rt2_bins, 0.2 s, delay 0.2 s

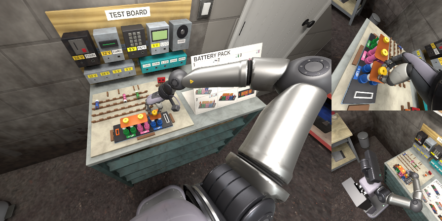R 442 -128 948, 0 -1 -100, 52 85 -1, 19, tips 12 23 104, 20 55 106, 5 53 106, -9 37 47. Base. Head -25 52. Camera 118 -34 1386, 56 -26 -79, -42 -91 0

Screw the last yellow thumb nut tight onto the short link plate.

0 128 128 128 129 129 213 169 128 127 128 128 128 128 128 129 128 128 128 128 128 128 128 128 128
